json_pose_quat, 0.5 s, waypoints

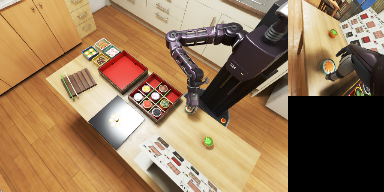R 417 3 65, 0 0 -100, 52 86 0, 43, tips 13 1 105, 13 77 105, 5 37 62, -8 34 55, -18 33 49. Base. Camera 856 143 879, -27 -38 -89, -84 55 2
{"arm": {"position": [0.417, 0.003, 0.065], "rotation": [0.000, -0.269, -0.963, -0.001], "gripper": 0.043, "thumb": [0.013, 0.001, 0.105], "index": [0.013, 0.077, 0.105], "middle": [0.005, 0.037, 0.062], "ring": [-0.008, 0.034, 0.055], "little": [-0.018, 0.033, 0.049]}, "base": [0.000, 0.000, 0.000]}

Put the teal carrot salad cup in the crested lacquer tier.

{"arm": {"position": [0.418, 0.002, 0.032], "rotation": [-0.002, -0.273, -0.962, 0.001], "thumb": [0.012, 0.001, 0.105], "little": [-0.017, 0.033, 0.050]}}
